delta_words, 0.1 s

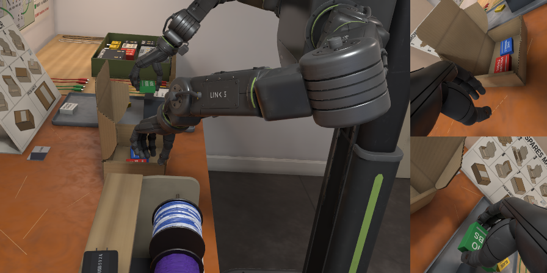R -131 428 1230, -1 100 1, -99 -1 -16, 40, tips 13 10 104, 17 63 105, 3 63 105, -11 63 102, -23 61 92. L -63 432 821, -6 100 6, 68 9 -73, 20, tips 12 -23 104, 18 -55 105, 3 -56 105, -11 -56 102, -23 -58 91. Base. Camera 563, 4 42 91, 100 -9 0

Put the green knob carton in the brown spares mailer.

R right 42 down 2 near 56 ccw 1 close 15t500515498i501492498m500496499r500497499l500500500 L right 0 open 1t500500500i500500500m500500500l500500500 B500500500
